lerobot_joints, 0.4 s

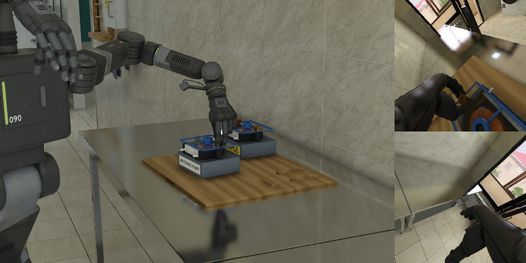R joints 113 42 -66 97 -99 105 -129, 461 -197 452, 0 0 -100, 100 0 0, 96, tips 15 -12 123, 21 106 124, 4 106 125, -13 107 122, -28 104 102. L joints 70 114 -87 97 132 -54 -68, 254 567 122, 0 1 -100, -82 57 0, 19, tips 14 -31 124, 23 -65 126, 7 -64 125, -10 -42 58, -22 -41 53. Torso joints 360. Camera 1436 -937 616, -63 74 -23, 77 64 -2
{"right_j1.pos": 112.7, "right_j2.pos": 42.3, "right_j3.pos": -65.9, "right_j4.pos": 96.9, "right_j5.pos": -99.2, "right_j6.pos": 105.1, "right_j7.pos": -128.9, "right_grip.pos": 100, "right_thumb_x.pos": 14.9, "right_thumb_y.pos": -12.0, "right_thumb_z.pos": 123.1, "right_index_x.pos": 21.1, "right_index_y.pos": 105.6, "right_index_z.pos": 124.2, "right_middle_x.pos": 3.9, "right_middle_y.pos": 106.3, "right_middle_z.pos": 125.3, "right_ring_x.pos": -12.6, "right_ring_y.pos": 106.7, "right_ring_z.pos": 121.6, "right_little_x.pos": -28.2, "right_little_y.pos": 104.4, "right_little_z.pos": 102.2, "left_j1.pos": 70.0, "left_j2.pos": 113.7, "left_j3.pos": -87.0, "left_j4.pos": 97.1, "left_j5.pos": 131.5, "left_j6.pos": -54.3, "left_j7.pos": -68.3, "left_grip.pos": 19, "left_thumb_x.pos": 13.5, "left_thumb_y.pos": -30.8, "left_thumb_z.pos": 124.1, "left_index_x.pos": 23.3, "left_index_y.pos": -64.8, "left_index_z.pos": 125.8, "left_middle_x.pos": 6.7, "left_middle_y.pos": -64.0, "left_middle_z.pos": 124.7, "left_ring_x.pos": -9.8, "left_ring_y.pos": -42.0, "left_ring_z.pos": 58.4, "left_little_x.pos": -21.7, "left_little_y.pos": -40.7, "left_little_z.pos": 52.8, "t1.pos": 360.1}

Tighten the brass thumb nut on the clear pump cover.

{"right_j1.pos": 112.7, "right_j2.pos": 42.4, "right_j3.pos": -65.9, "right_j4.pos": 96.9, "right_j5.pos": -99.2, "right_j6.pos": 105.1, "right_j7.pos": -128.9, "right_grip.pos": 100, "right_thumb_x.pos": 14.9, "right_thumb_y.pos": -12.0, "right_thumb_z.pos": 123.1, "right_index_x.pos": 21.1, "right_index_y.pos": 105.6, "right_index_z.pos": 124.3, "right_middle_x.pos": 3.9, "right_middle_y.pos": 106.3, "right_middle_z.pos": 125.3, "right_ring_x.pos": -12.6, "right_ring_y.pos": 106.7, "right_ring_z.pos": 121.6, "right_little_x.pos": -28.2, "right_little_y.pos": 104.3, "right_little_z.pos": 102.2, "left_j1.pos": 72.6, "left_j2.pos": 96.9, "left_j3.pos": -83.2, "left_j4.pos": 77.6, "left_j5.pos": 129.0, "left_j6.pos": -92.5, "left_j7.pos": -110.6, "left_grip.pos": 4, "left_thumb_x.pos": 15.5, "left_thumb_y.pos": -34.8, "left_thumb_z.pos": 123.1, "left_index_x.pos": 23.3, "left_index_y.pos": -60.8, "left_index_z.pos": 124.8, "left_middle_x.pos": 6.7, "left_middle_y.pos": -62.4, "left_middle_z.pos": 124.1, "left_ring_x.pos": -9.8, "left_ring_y.pos": -42.0, "left_ring_z.pos": 59.3, "left_little_x.pos": -21.7, "left_little_y.pos": -40.6, "left_little_z.pos": 53.7, "t1.pos": 360.1}
